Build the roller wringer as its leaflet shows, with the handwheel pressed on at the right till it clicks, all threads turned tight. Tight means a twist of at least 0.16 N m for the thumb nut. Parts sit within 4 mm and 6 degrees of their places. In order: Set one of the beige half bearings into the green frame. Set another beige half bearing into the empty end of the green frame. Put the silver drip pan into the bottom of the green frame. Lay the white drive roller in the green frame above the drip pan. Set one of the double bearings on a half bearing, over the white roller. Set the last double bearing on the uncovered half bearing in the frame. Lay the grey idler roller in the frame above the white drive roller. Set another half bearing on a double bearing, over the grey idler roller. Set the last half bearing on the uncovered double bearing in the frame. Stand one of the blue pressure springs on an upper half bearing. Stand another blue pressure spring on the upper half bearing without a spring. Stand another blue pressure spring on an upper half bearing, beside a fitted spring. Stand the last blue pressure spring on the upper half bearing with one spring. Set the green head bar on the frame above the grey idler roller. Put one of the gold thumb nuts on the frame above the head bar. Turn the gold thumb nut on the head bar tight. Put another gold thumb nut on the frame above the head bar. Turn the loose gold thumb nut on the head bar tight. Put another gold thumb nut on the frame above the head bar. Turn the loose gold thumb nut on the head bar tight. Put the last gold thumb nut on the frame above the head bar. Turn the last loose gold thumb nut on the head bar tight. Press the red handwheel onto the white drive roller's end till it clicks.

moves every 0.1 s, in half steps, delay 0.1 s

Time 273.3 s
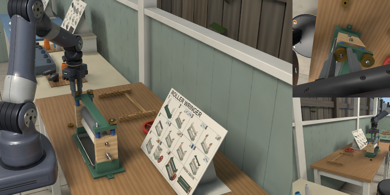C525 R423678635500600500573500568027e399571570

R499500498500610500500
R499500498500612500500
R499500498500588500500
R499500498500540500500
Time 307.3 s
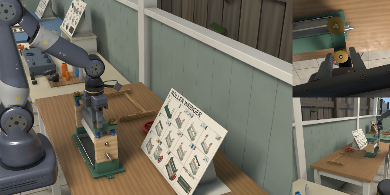C525 R453678563500600500562500421038e393566542

R499500498500392500500
R500500500500388500500
R500500500500390500500
R499500498500390500500
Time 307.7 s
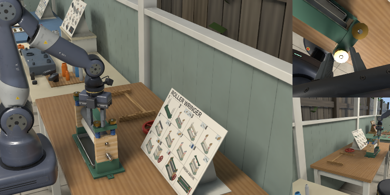C525 R453678563500600500600500493038e393566542

R499498498500390500500
R500498500501390502500
R500500500501390502500
R502500499500390500500
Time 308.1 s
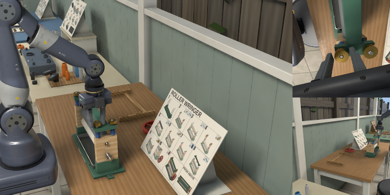C525 R453678563500600500572500570038e393566542

R499500498500390500500
R499500498500388500500
R499500498500390500500
R500498500500390500500
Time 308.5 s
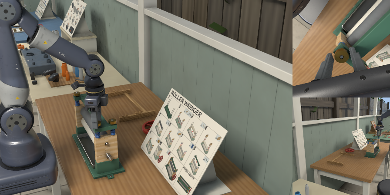C525 R453678563500600500496500600038e393566542

R500498500500388500500
R502500499500388500500
R501500497500388500500
R499500498500392500500
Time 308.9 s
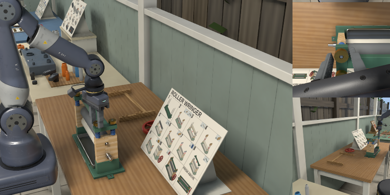C525 R454678563500600500422500562038e393566542

R500500500500390500500
R500500500498390501500
R500500500498390501500
R499498498500390500500
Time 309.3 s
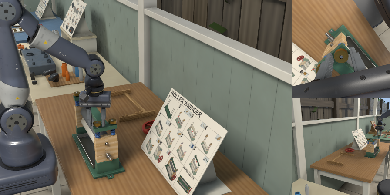C525 R453678563500600500401500483038e393566542

R499498498500390500500
R499500498500390500500
R500500500500390500500
R500500500500398500500
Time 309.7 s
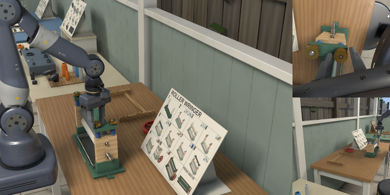C525 R453678563500600500447500415038e393566542

R500500500500436500500
R499500498500478500500
hold
hold
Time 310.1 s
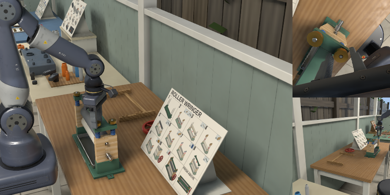C525 R453678563500600500474500404038e392566542

R502498499500502500462
hold
R500500500
hold
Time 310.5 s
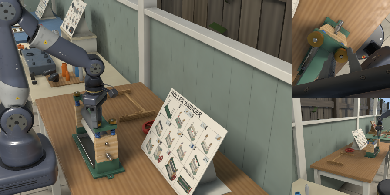C525 R454678563500600500473500404027e393566542

R499500498500506500500
R499500498500546500500
R499500498500590500500
R499500498500608500500
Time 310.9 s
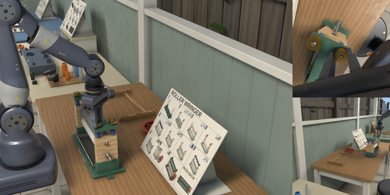C525 R453678563500600500441500419027e393566542

R499502498500608500500
R499502498500610500500
R499502498500612500500
R499502498502612499500
